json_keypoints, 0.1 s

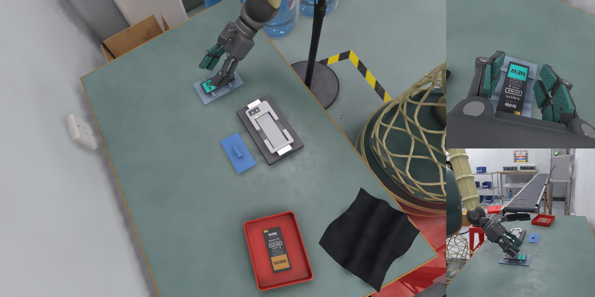R 720 -461 66, 77 -1 -64, -2 -100 0, 60. Camera 827 62 770, -2 -39 -92, -87 47 -18
{"arm": {"points": [627.7, -459.3, 142.7, 720.3, -420.7, 65.6, 718.9, -500.9, 65.5]}}

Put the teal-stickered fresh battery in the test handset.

{"arm": {"points": [627.4, -458.7, 126.3, 720.1, -420.1, 49.2, 718.7, -500.4, 49.2]}}
